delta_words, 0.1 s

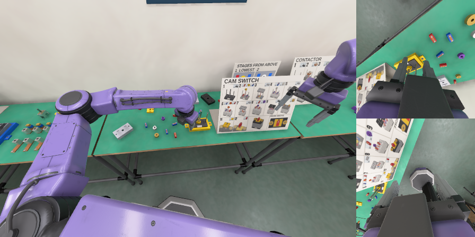R 426 326 289, 0 100 0, 65 0 -76, 94. L 47 481 355, 12 98 16, -78 -1 62, 42. Base. Camera 584, 0 77 64, 100 0 0

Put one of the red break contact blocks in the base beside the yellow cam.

R right 1 L left 52 down 41 near 7 tipnear 5 cw 28 tipleft 7 B500500500
